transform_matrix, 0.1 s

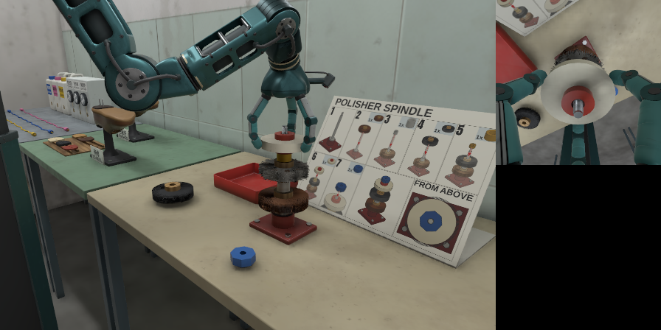R 488 131 206, 0 0 -100, -31 -95 0, 95, tips 0 -56 152, 48 28 152, -48 28 152. Base. Camera 433 -603 389, -3 95 -31, 100 3 -1
matrix: 0.950 -0.312 0.004 0.488 -0.312 -0.950 -0.003 0.131 0.004 0.001 -1.000 0.206; gripper: 0.095; thumb: 0.000 -0.056 0.152; index: 0.048 0.028 0.152; middle: -0.048 0.028 0.152
base: 0.000 0.000 0.000

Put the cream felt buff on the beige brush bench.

matrix: 0.950 -0.312 0.003 0.488 -0.312 -0.950 -0.003 0.131 0.004 0.002 -1.000 0.206; gripper: 0.078; thumb: 0.000 -0.035 0.149; index: 0.020 0.012 0.146; middle: -0.019 0.011 0.146
